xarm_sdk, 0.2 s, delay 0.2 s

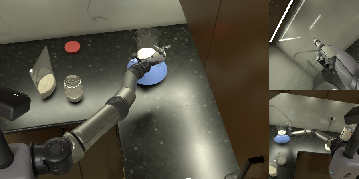R 608 -634 233, 89 -38 24, -39 -92 1, 0, tips 56 80 66, 19 36 50, 4 37 46, -10 36 43. Camera -543 -299 1490, 59 -11 -80, -17 -99 1
arm.set_servo_cartesian([608.4, -634.0, 233.1, 1.5, -76.4, 155.3])
arm.set_gripper_position(0)
arm.move_thumb(55.6, 80.0, 66.5)
arm.move_index(18.8, 35.5, 49.8)
arm.move_middle(4.4, 37.3, 46.2)
arm.move_ring(-10.4, 36.0, 42.7)

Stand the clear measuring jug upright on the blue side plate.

arm.set_servo_cartesian([607.8, -633.6, 233.7, -0.7, -76.5, 157.5])
arm.move_thumb(53.6, 80.8, 66.8)
arm.move_index(18.9, 37.1, 48.1)
arm.move_middle(4.5, 40.1, 44.6)
arm.move_ring(-10.5, 37.2, 41.3)
